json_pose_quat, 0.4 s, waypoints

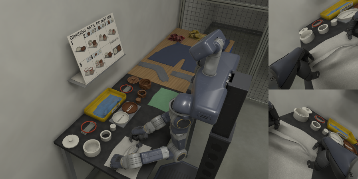R 332 200 22, 1 17 -98, 100 1 2, 29, tips 15 17 124, 15 77 125, 6 44 74, -10 40 66, -22 39 60. L 330 384 22, 2 -17 -99, -100 -1 -2, 28, tips 15 -17 124, 15 -77 125, 6 -43 74, -10 -40 66, -21 -39 60. Base. Camera -92 982 1170, 38 -68 -63, -87 -49 1
{"right": {"position": [0.332, 0.200, 0.022], "rotation": [0.056, -0.700, -0.709, -0.067], "gripper": 0.029, "thumb": [0.015, 0.017, 0.124], "index": [0.015, 0.077, 0.125], "middle": [0.006, 0.044, 0.074], "ring": [-0.010, 0.040, 0.066], "little": [-0.022, 0.039, 0.060]}, "left": {"position": [0.330, 0.384, 0.022], "rotation": [0.053, 0.708, -0.701, 0.068], "gripper": 0.028, "thumb": [0.015, -0.017, 0.124], "index": [0.015, -0.077, 0.125], "middle": [0.006, -0.043, 0.074], "ring": [-0.010, -0.040, 0.066], "little": [-0.021, -0.039, 0.060]}, "base": [0.000, 0.000, 0.000]}

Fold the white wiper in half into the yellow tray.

{"right": {"position": [0.332, 0.200, 0.019], "rotation": [0.055, -0.701, -0.708, -0.064], "thumb": [0.015, 0.016, 0.124], "index": [0.015, 0.078, 0.125], "little": [-0.021, 0.040, 0.059]}, "left": {"position": [0.330, 0.383, 0.018], "rotation": [0.051, 0.708, -0.701, 0.064], "thumb": [0.014, -0.015, 0.124], "index": [0.015, -0.076, 0.126], "little": [-0.021, -0.039, 0.059]}}
